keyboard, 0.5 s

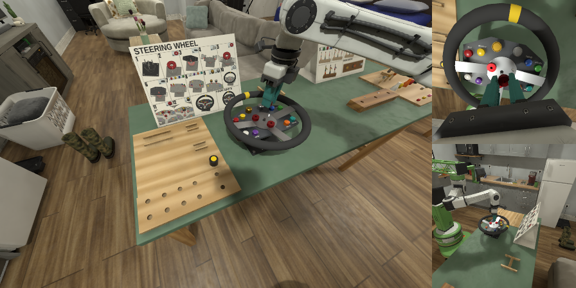R 174 279 404, 0 100 -1, 71 1 70, 23. Base. Camera 442, 0 78 63, 100 0 0

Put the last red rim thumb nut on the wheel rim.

> d18 f29 w10 q3 x10
